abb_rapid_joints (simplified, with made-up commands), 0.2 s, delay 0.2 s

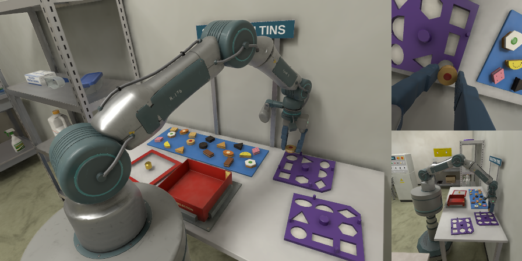R joints 31 63 66 5 52 -24, 634 -344 56, 2 7 -100, 17 98 8, 39. Torso joints 231. Base. Camera -234 -356 611, 80 37 -48, 36 -93 -11
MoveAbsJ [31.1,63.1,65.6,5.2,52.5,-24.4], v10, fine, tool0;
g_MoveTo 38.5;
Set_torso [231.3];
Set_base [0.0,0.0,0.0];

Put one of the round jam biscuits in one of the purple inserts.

MoveAbsJ [31.4,64.2,64.2,5.2,53.3,-24.6], v30, fine, tool0;
g_MoveTo 35.2;
Set_base [0.0,-0.1,0.0];
